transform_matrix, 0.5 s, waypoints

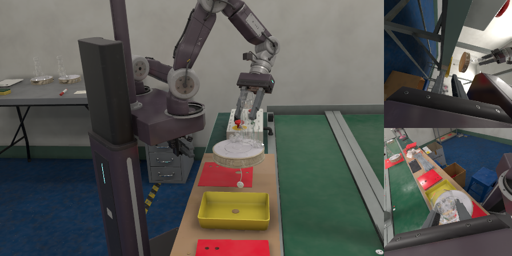R 153 -397 246, -66 -27 -71, -36 93 -2, 41. L 163 -50 1, -17 -99 -1, 1 -1 100, 22. Camera -670 -1304 661, 53 78 -35, 81 -58 -6
right matrix: -0.663 -0.362 -0.655 0.153 -0.244 0.932 -0.268 -0.397 0.707 -0.017 -0.707 0.246; gripper: 0.041
left matrix: 0.985 0.008 -0.170 0.163 -0.170 -0.013 -0.985 -0.050 -0.010 1.000 -0.011 0.001; gripper: 0.022

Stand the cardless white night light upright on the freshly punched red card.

right matrix: -0.676 -0.285 -0.680 0.177 -0.197 0.959 -0.206 -0.308 0.710 -0.005 -0.704 0.183; gripper: 0.031
left matrix: 0.985 0.008 -0.170 0.164 -0.170 -0.014 -0.985 -0.050 -0.010 1.000 -0.012 0.001
